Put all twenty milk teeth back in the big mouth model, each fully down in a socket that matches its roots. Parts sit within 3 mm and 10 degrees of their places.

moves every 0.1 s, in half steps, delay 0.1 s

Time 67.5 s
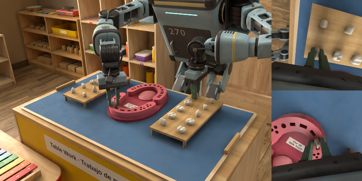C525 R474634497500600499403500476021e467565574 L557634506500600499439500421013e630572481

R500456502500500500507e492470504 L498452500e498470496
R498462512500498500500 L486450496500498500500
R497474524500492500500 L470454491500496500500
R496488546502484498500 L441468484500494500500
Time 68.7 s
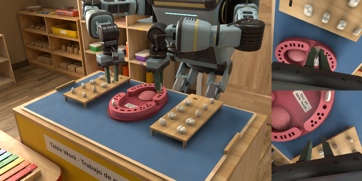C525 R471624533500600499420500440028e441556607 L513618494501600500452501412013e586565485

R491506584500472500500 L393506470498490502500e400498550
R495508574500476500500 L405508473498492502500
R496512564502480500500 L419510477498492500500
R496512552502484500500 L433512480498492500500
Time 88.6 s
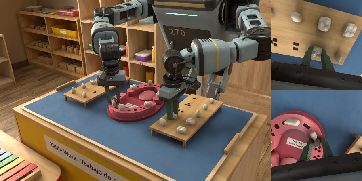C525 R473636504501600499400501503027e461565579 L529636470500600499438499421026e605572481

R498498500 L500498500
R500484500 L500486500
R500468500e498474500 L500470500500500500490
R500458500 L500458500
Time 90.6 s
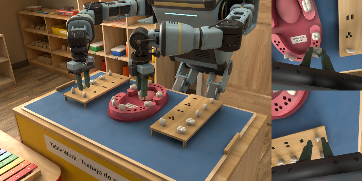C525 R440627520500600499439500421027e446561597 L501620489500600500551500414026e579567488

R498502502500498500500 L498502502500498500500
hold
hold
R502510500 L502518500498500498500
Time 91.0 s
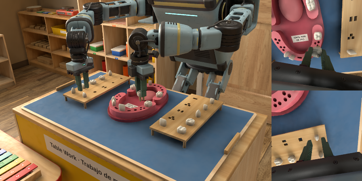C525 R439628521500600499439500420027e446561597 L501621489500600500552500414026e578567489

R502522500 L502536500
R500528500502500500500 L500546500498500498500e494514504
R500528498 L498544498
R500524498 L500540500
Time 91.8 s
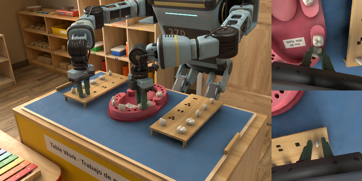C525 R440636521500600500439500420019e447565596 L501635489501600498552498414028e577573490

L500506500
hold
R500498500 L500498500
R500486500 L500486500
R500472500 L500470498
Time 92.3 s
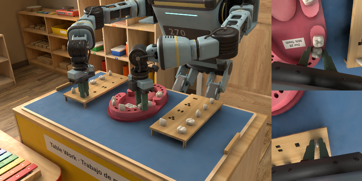C525 R440636521500600500439501420014e447565596 L501635489501600498552498414035e577573490

R500458500 L500456500
R502450500 L500454500500500500493
R514450504 L502462494500506500500
R532456507500502500500 L508476488500514498500
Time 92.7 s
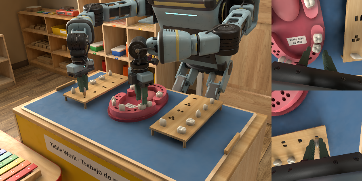C525 R440627521500600500439500420014e446560597 L501626489501600498551498414028e578569489

R565466514500506500500e492470514 L515486475502526498500
R593476521500508500500 L521492463502538500500
R609486524500508500500 L525496459500544500500
R615492526500508498500 L525500457500548500500e526492487
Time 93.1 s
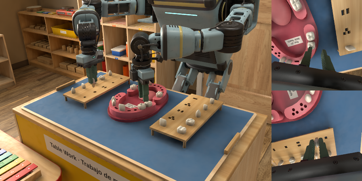C525 R456620524500600499436499423014e444555601 L505623483501600499530498405028e582567487

R617494526500508498500 L524500455500550500500e524488487
R617496526502508500500 L526500455502548500500
R619496524502510500500e517484473 L526498455502548500500
R619498526500510498500e523488465 L526500455500550500500
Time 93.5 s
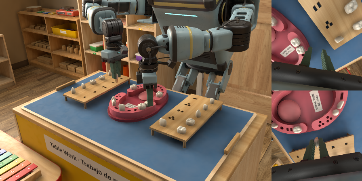C525 R482618530500600500431500427014e446552597 L510623473501600499493499400028e587566485

R619502526500508498500e527492461 L527504457500550500500
R615506526500508500500e532494455 L527506457500548500500
R613508524500508500500 L523510457500548502500
R601512525502508498500 L523516463502544500500
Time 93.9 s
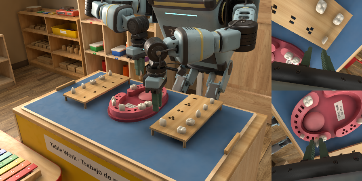C525 R508619536500600500427499432014e454551587 L516624463500600499457499410028e591566483

R575510517500506498500 L517512473502532500500
R544510510500504500500 L509512484500518500500
R520506503 L504508492498508500500
hold
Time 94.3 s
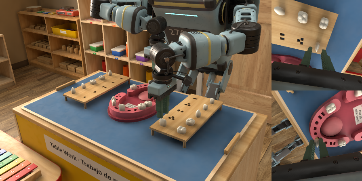C525 R522621540500600500424500435014e459552581 L519627458500600500439500421028e592568483

L500500500500500500500
hold
R498502500 L500502500
R498516500500500498500 L500510500
R500534500 L498520500
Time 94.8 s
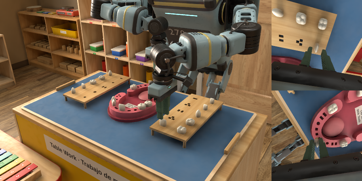C525 R522622540500600500424500435014e458553582 L520627458500600499439500421028e592568483

R500544500500500498500 L498526500
R500544500 L500528500
R500540500 L500524500
R500534500 L500520500
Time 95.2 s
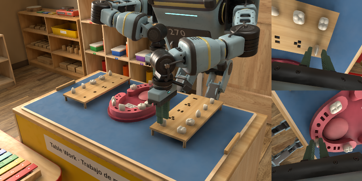C525 R522631540501600500424501435014e458559581 L519633458500600500439500421028e592571483

R500524500 L500514502
R500516500500500500510 L500510502500502500480
R500508500500500500509 L500506500
hold
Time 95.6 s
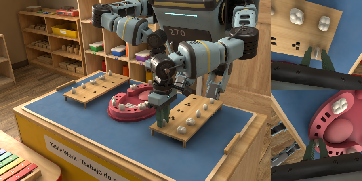C525 R522636540502600500424501435024e459561581 L519636458500600499438500421020e592572484

L500500500
R500498500 L500498500
R500484500e500484500 L500486500500498500495
R500468500 L500470500
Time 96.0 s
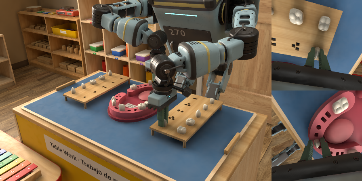C525 R522636540502600500424501435023e459560581 L519635458500600499438500421013e592572484

R500458500 L500458500
R498456502500500500510 L498450500
R488464508500498500500 L490452506502502500500e494470500
R473476521 L479456517502504500500
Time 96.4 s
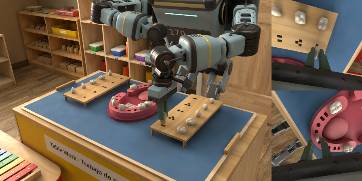C525 R522627540502600500424501435023e457555583 L519626458500600500439500421013e592567483

R445486540500494500500 L459466531500508500500
R420492555500492500500 L441476544500510500500
R406496563500492500500e435490598 L432486552500512498500
R400498569500490500500e440488612 L426490557498514500500
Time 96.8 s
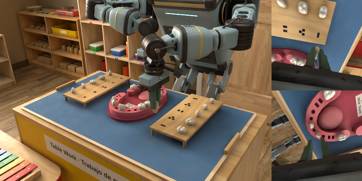C525 R508624550501600500427501432033e445553599 L509619466500600500434500425013e581564487

R400500571500490502500 L426494557498512500500
R400500571500490502500 L426494557500512502500
R400506573502490500500 L426504557500514500500
R400506569502490502500 L426502555500514500500
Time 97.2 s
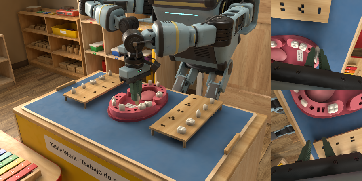C525 R486624565501600499433500426033e435553627 L493618478500600500427500432013e566564497

R406510565500490502500e492510616 L432506554500512500500
R414512561500492502500e500508608 L438510548500510502500
R437514544500494500500e505510576 L453510534500508502500
R461514527e505508542 L471508521
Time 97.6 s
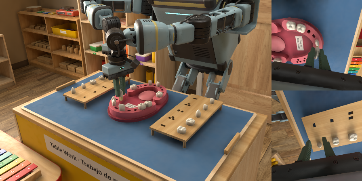C525 R466626579500600499438500422033e435556650 L478620490500600500421500439013e552564510

R482508511 L488506508498502500500
hold
hold
hold
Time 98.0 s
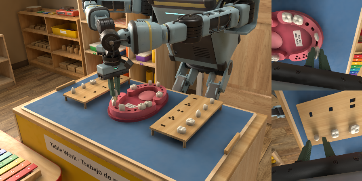C525 R462628581501600499438500421033e435556652 L476621491500600499420500440013e550565513

R502510500 L500516500
R502520500502500502500 L500534500
R500528500 L498544500
R500528500 L498544500
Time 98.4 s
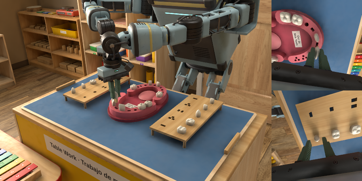C525 R463630581500600500439500421033e435557651 L476626491500600499420500440013e549568514

R500524502 L500540500
R500520500 L500532498
R500514500 L500524500
R500510500500500500477 L500518500500500500510
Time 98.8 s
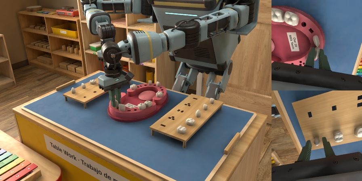C525 R463636581500600500438500421033e435559650 L475634491500600500420500440013e548572516

hold
L500504500
hold
R500498500 L500498500
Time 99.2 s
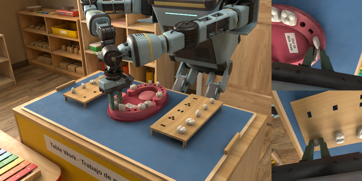C525 R463636581500600500438500421017e435560650 L475636491500600500420500440023e548572517

R500486500500500500492 L500484500
R500470500 L500468500
R500458500 L500458500
R502452500500498500500 L502454500500500500506
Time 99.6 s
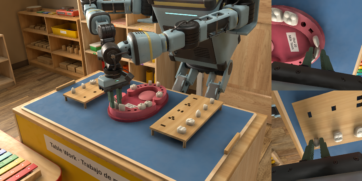C525 R463632581500600500438500421017e435558651 L475631491500600499420500440023e549570515

R508452494500496500500 L514462500e529476461
R516456487500492500500e500476486 L532476501502498500500e546482440
R523468479500486500500 L552490500502496500500
R529482475500484500500 L564494502500494500500
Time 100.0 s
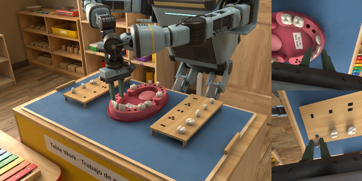C525 R465622579499600499442499418017e435553648 L480624491500600500421500439029e558566503

R533488473500482500500 L572498504500494500500
R539490467500478500500 L586498505502494500500
R547492460500474498500 L602498504502492500500
R553494456500470498500e506486428 L612498504502490500500e606496444
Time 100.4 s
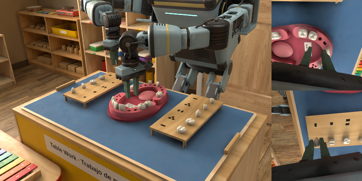C525 R473619573500600500456499410017e434552637 L498623492500600499424499435029e578567489

R554496454500468500500e509484424 L618500504502490498500
R554498454500468500500 L620500504502492498500
R554498454500470500500 L620500504500492498500
R554498452500470500500 L620502504500490500500
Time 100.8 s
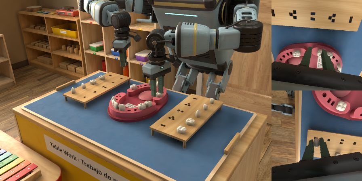C525 R485619563500600500478500402017e437549619 L524623493500600499428499430029e603566480

R554500454500470500500 L620500504502490500500
R554502454500468500500e527494427 L620502504502490498500
R554504454498468500500 L618506504500490498500
R553506456498470498500 L614512504500490498500
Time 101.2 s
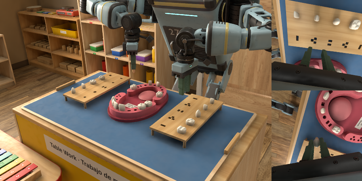C525 R497619552500600500502500400017e444549603 L550623494500600499434499425029e629566480

R547510460500474498500 L604514504502492500500e607492524
R535510469500480500500 L578514503502494500500e581492523
R523510481500486500500 L550512502
R510506492 L524508501500498498500
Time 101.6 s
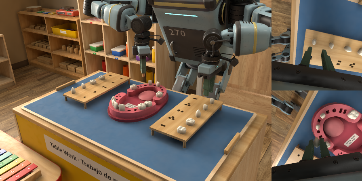C525 R507621545500600500520500402017e449551593 L570626495499600499438499421029e648566485

L508504500
R500500498
hold
R500502500
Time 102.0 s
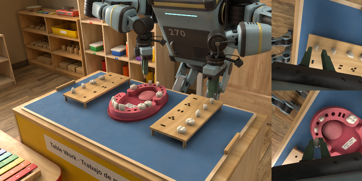C525 R507621544500600500522500402017e449551593 L572627495500600499439500421029e649566485

R500514500 L498508500
R500530500500500502500 L500520500500502500500
R500542500 L500526500
R500546500 L500528498
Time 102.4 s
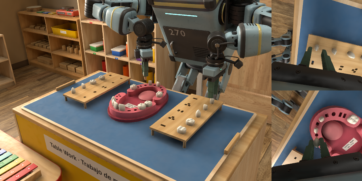C525 R507626544500600500522500402017e450555592 L572630495500600499438500421029e648567485

R500540500e502518496 L500524500
R500534500e500512498 L500520500
R500526500 L500516500
R500520500500500500510 L500514500500500500479
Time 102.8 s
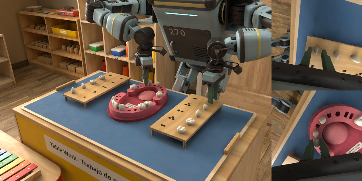C525 R507634544500600500522500402017e450558591 L572635495500600499438500421029e648569485

R500510500500500500509
hold
hold
hold
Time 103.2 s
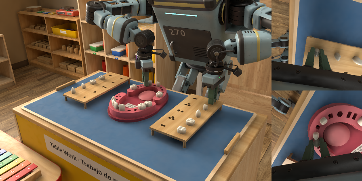C525 R508636544500600500522500402026e450559591 L572636495500600499438500421014e648569485

hold
hold
R500488498 L500488500
R500472498 L500474500
R500458500 L500460500
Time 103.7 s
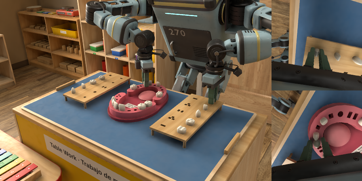C525 R507634544500600500522500402026e450558591 L572634495500600499438500421014e648568485

R498454502500500500511 L500454500
R490460504500504500500 L490450506500502500500
R478474511500510500500 L481454517500506500500
R455486522500520500500 L459464533500514500500
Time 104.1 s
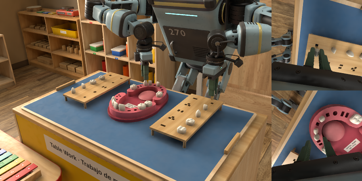C525 R506625544500600500520500402037e448553594 L571624496500600499437499422014e646565484

R433492532500530500500e464490563 L440476550500522500500
R417496539500538500500e461490579 L424484561500524500500e401492475
R409498543500542500500e461494589 L418488565502526500500
R407498543500542500500 L418492567500528500500
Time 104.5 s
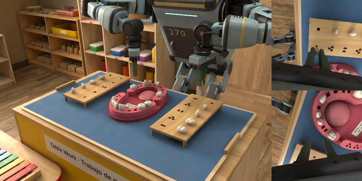C525 R490624552500600500495500400037e440551611 L557619507500600499426499433014e626563480

R409500543500542500500 L420498567500528500500
R411502543500542500500 L418500567500526500500
R409506543500542500500 L418502567500526502500
R413510541500540500500 L422506563500526502500e397500522
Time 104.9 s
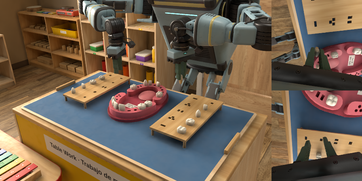C525 R470624561500600499463500407037e435554631 L539618522500600499413500450014e600565481

R419514537500538500500e496504562 L428510559502524500500
R439514528500528500500 L445510544500518500500
R461512517500518502500 L467510529500512502500
R482508509 L484506513
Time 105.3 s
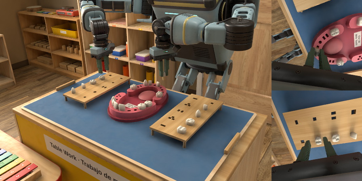C525 R455627568500600499441500419037e434555642 L525620534500600499406500465014e584565486

R496504502500502500500
L500500500
R500500500 L500500500500502500500
L500500500
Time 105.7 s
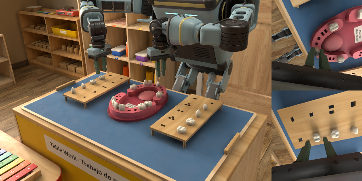C525 R453628569500600499439500420037e434555642 L524621535500600500406499466014e584566486

hold
hold
R500508500 L500514500
R500518500 L500532500500498500500
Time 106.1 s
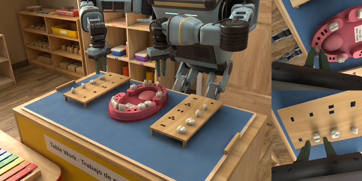C525 R453628569500600499440499420037e434555642 L524622535500600499406500467014e584566486

R500526500 L500542500
R500528498 L502544500
R500524500 L500540500
R500520500 L500534500
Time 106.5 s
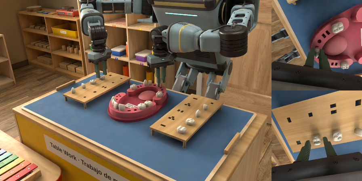C525 R453634569500600499440500420037e434558641 L524631535500600500406500466014e584572487

R500516500 L500526500
R500510500500500500477 L500520500500500500510
R500504500 L500510500500500500509
hold
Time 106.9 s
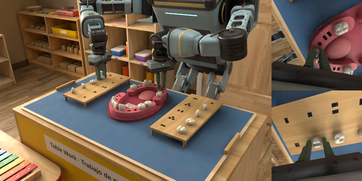C525 R453636569500600499439500420023e434559641 L524636535500600499406500466023e584574487

hold
hold
R500490500500500500491 L500488500
R500474500 L500472500
R500460500 L500458500
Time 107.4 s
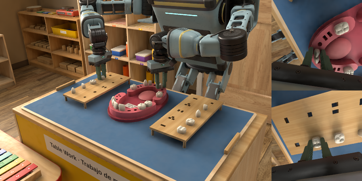C525 R453635569500600499439500420022e434558641 L524634535500600499406500466023e584573487

R502452500 L502454500500500500506e496468498
R508450494502494500500 L508462490500498500500
R520454487502486500500 L515474477500494500500
R539464477500472500500e501476468 L531484457500486500500
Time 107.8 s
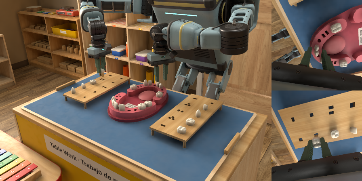C525 R454624568500600500442500418022e434554641 L525625533500600499406499465029e586568485

R559476464500458500500e504478448 L548492436500480500500
R573484455500450500500e506486432 L561496422500476500500
R578490453500446500500e509490424 L565498414500474500500
R578494453500444500500e513492421 L565500414500472498500
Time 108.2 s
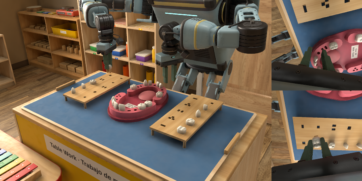C525 R468619560500600500472500404022e436550627 L536623518499600499413499451029e606566480

R580496453500442500500e519494417 L565500414500472498500
R580500453500442498500e523494417 L565502412500472500500
R578502453500444498500 L565506412500474500500
R574506453500446500500 L563510416500474500500
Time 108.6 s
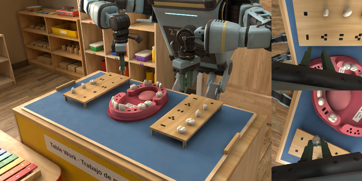C525 R486619550500600500516500401022e441549608 L550624499500600500426500433029e628566480

R569510458500452500500 L557512424500476500500
R553510468500462500500 L544514440500480500500
R533510481500476500500 L527514463498488498500
R516506491498488498500 L513508484498494498500
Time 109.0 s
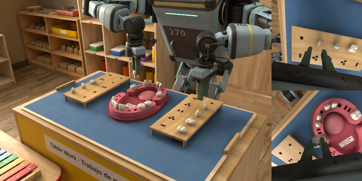C525 R499621542500600501547501412022e447551596 L562626484500600500438500422029e639567482

L504502494
R500500500500500500500
hold
R500502500 L500502500
